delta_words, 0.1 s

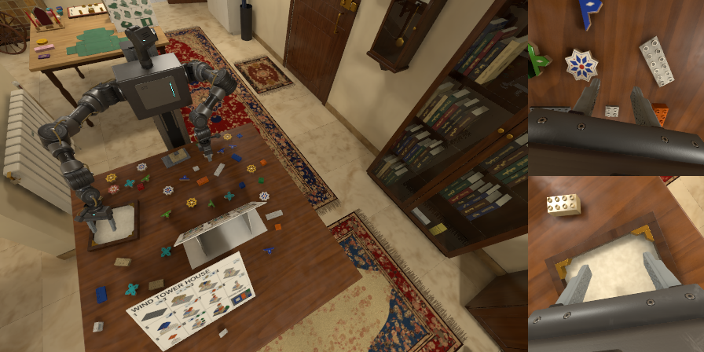R -735 1081 379, 5 88 -47, -99 0 -11, 80. L -293 1084 856, 0 100 0, 39 0 -92, 48. Base. Camera 1156, 4 83 55, 100 -5 0

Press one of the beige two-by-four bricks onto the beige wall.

R left 1 down 2 near 1 tipaway 0 L left 1 near 1 tipaway 0 B547501517
